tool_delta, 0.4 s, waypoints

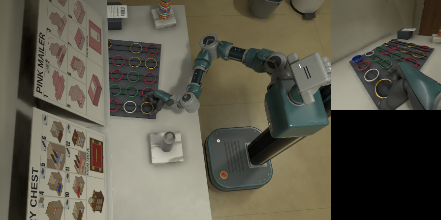R 32 1474 598, -62 72 -30, -44 0 90, 44, tips 15 6 124, 15 86 125, 6 44 74, -10 40 66, -22 39 60. Base. Camera 1514, 7 93 37, 100 -8 0

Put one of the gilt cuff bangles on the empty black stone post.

R490500508501500500491t500504501i500495500m500500501r500500500l500500500 B500499500
